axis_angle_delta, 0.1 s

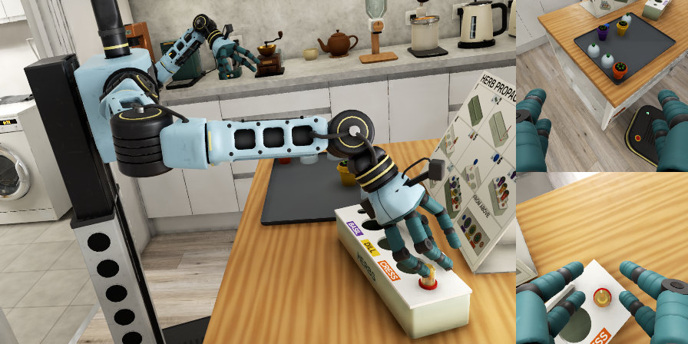R 485 -686 988, 40 -43 -81, -73 -68 0, 36, tips 19 -26 131, 19 26 131, -19 27 131, -19 -27 131. L 406 320 1139, 36 -65 -66, -86 -51 3, 112, tips 19 66 131, 19 -66 131, -19 -66 131, -19 66 131. Camera 160 -1163 1385, 15 91 -39, 96 -22 -15

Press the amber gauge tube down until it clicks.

right position: -0.2 0.1 -1.7; gripper: 3.6; index: 0.0 0.0 0.0; middle: 0.0 0.0 0.0; ring: 0.0 0.0 0.0
left position: 0.0 0.0 0.0
